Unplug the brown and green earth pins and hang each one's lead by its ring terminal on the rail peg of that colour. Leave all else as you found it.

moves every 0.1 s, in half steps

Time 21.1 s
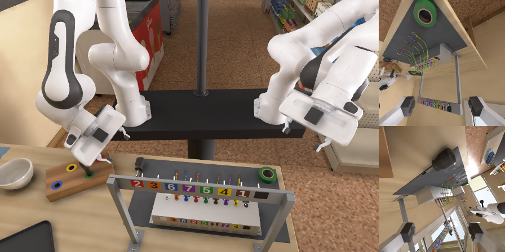C542 R441642380579555473552463577080e423525469 L577620365446571454567503426080e670557475

R500500500500500500460 L500500500500500500460
R504500499496498501460 L500500500501498502460
R507498495493496505460 L498498501503496503460
R515496490488494509500 L496494500508494505500
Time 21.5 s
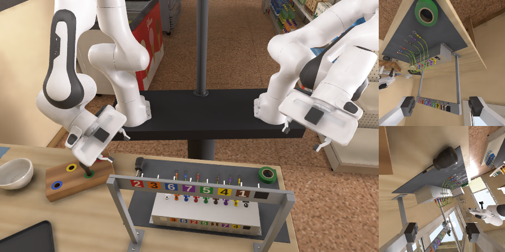C542 R442642379578556472552467579060e423525470 L577619365446571454569506428076e669557475

R522494485479492512460 L494490500512490508500
R529494481474488516467 L494488500512486510461
R531492480473486519500 L492486501513484512500
R532492477471486519500 L491486499516486513500
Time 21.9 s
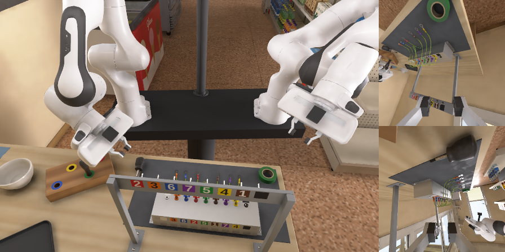C542 R448641374574560468546490588017e425525471 L576617365445571456575519437026e669556475

R533492479471486519500 L491486499515486511500
R531492480473484519500 L491486499515484511500
R531492480475484520500 L490488502515484511500
R533492479475484520500 L492488501515486511500
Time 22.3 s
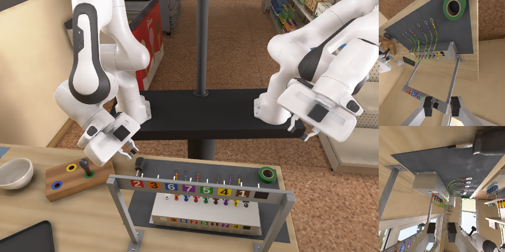C542 R455639370569563464534515593017e427525471 L573614365444571458580533449026e668556475

R533492479475484520500 L492486501515486511500
R531492480476484522500 L491486499515486511500
R531492480478484521500 L493486498515484511500
R533492479478484521500 L491486499515484511500
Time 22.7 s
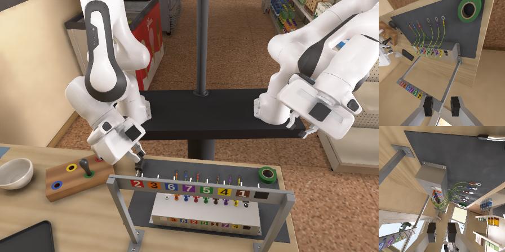C542 R462637365563567461518537591017e429525469 L572611365442571459581546464026e668555475

R530494478478482521500 L492486501515486511500
R533492479478482521500 L492488501515486511500
R531492480481482522500 L491488499517486511500
R531492480481482522500 L491486499517486511500
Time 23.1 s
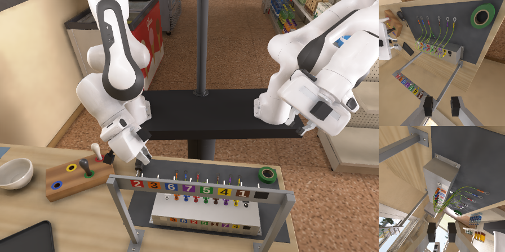C542 R469635361557571458497552585017e431526466 L570608365440571462580556479026e667554475

R533494479481482522500 L491486499515484511500
R533492479481482522500 L492488501514484510500
R531494480481480524500 L492488501516486509500
R532496482483480523500 L494488500517486511500
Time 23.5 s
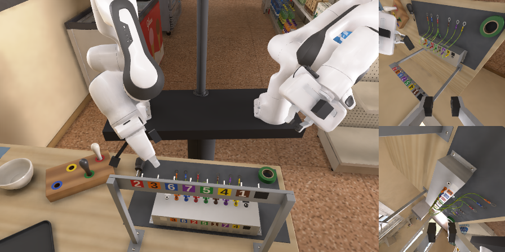C542 R476634356551574456474562575017e433527462 L568605365439571463577564496026e666552475

R532498484483480523500 L494490500515484511500
R532498484483478523500 L494492500515484511500
R533500485485478523500 L494492500516484513500
R534502487485478523500 L494494502514482514500
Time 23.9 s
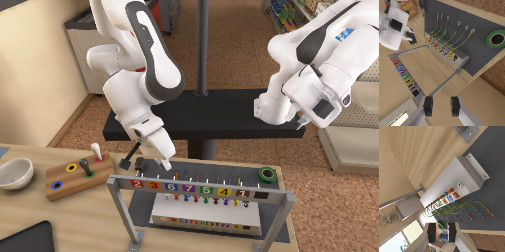C542 R483634353545577456451563561017e435528458 L567603365437569464569571514026e665552475

R533504490485478523500 L494496502513482512500
R533504490485478523500 L496496501516484513500
R533506490488476524500 L496498501516484513500
R533508492488476524500 L497500503514482514500
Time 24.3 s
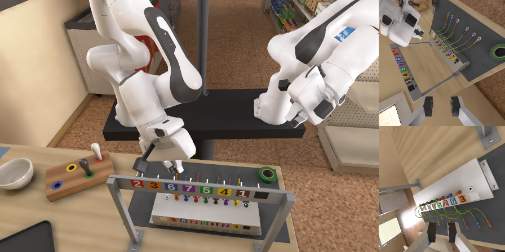C542 R490635351539581456430557543017e438530453 L566602366435567463559575532026e664551476

R531508492488476524500 L494500502514482514500
R533508492488476524500 L498498501514482514500
R534508494489474523500 L498498501515482516500
R534508494489474523500 L497500503515482516500
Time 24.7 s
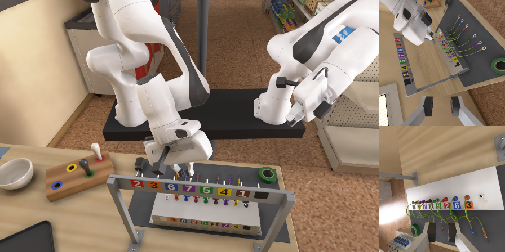C542 R497637349532584456414546524017e441532450 L565602366433563461544576548026e663550477

R535508491491474522500 L497500503515484516500
R534508494491474521500 L496498501515484516500
R531508492491474521500 L498500501516484515500
R534508494493472522500 L496500501516484513500
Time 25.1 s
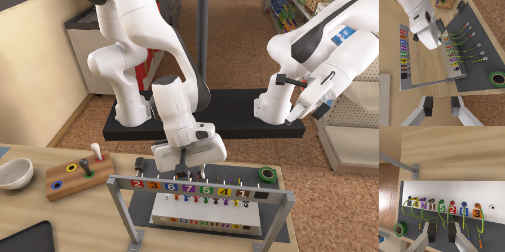C542 R505639347527586457405531502017e446534449 L564602367431560460528574562026e663550477

R534510494495472521500 L496500501516484515500
R531508492495474521500 L496500501516484515500
R531508492495474521500 L499498503515484516500
R532508494497472520500 L497498503515484516500
